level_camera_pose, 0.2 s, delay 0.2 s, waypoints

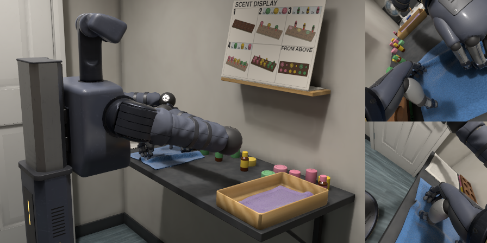R -139 526 1552, -1 100 1, -57 -2 82, 30, tips 15 24 124, 21 70 125, 4 69 125, -12 70 122, -27 71 109. L -14 526 1643, 0 100 -1, -57 1 82, 86, tips 15 4 124, 21 -97 125, 5 -96 125, -13 -92 122, -28 -93 108. Base. Camera 1342, 0 24 97, 100 -1 0
R465631638499600501443498582030t500500500i500500500m500500500r500500500l500500500 L496631661500600499443501582086t500500500i500500500m500500500r500500500l500500500 B500500500

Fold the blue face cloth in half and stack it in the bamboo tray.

R465632639499600501443498582044t500493501i501506501m500508501r500505500l500505500 L496632661500600500444500583087i500498500m499499500r500496500l499496499
